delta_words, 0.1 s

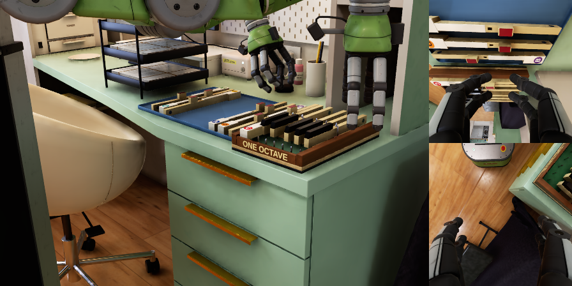R 232 231 766, 0 100 0, 19 0 98, 126, tips 18 -74 147, 18 74 147, -18 74 147, -18 -74 147. L 156 299 1225, 31 88 -35, 74 0 67, 30, tips 19 23 146, 18 -23 147, -18 -23 146, -18 23 146. Base. Camera 407, -1 35 94, 100 3 0

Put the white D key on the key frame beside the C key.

R right 0 tipaway 0 L left 9 down 10 away 20 tipaway 0t500500500i500500500m500500500r500500500 B500500500
